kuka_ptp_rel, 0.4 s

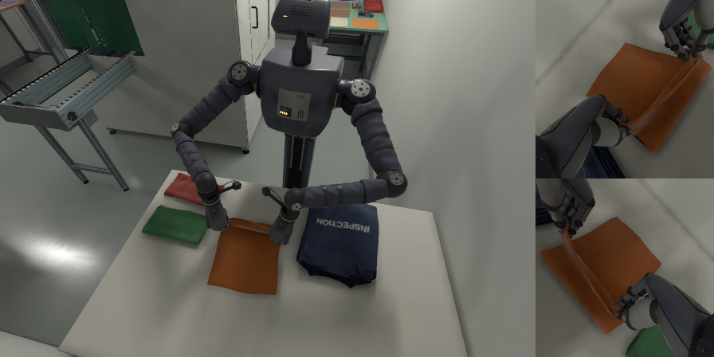R joints 52 38 -63 95 61 -76 25, 511 -138 892, -37 -4 -93, 82 45 -35, 2, tips 15 35 125, 22 51 126, 4 53 126, -13 47 122, -27 49 109. L joints 65 33 -84 100 59 -71 58, 491 65 893, -37 -5 -93, -91 23 35, 0, tips 15 -45 124, 23 -54 127, 2 -48 126, -13 -47 121, -28 -49 109. Torso joints 759. Base. Camera 959 200 1767, -62 -23 -75, -34 94 -1

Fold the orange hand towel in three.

R: PTP_REL {A1 0.89, A2 -4.80, A3 -0.67, A4 -10.41, A5 1.48, A6 0.74, A7 -5.14}
R: GRIP(0.0)
R: SET_thumb({thumb_x 0.2, thumb_y 0.3, thumb_z -0.9})
L: PTP_REL {A1 -0.96, A2 -3.00, A3 0.41, A4 -9.91, A5 3.69, A6 2.46, A7 -6.97}
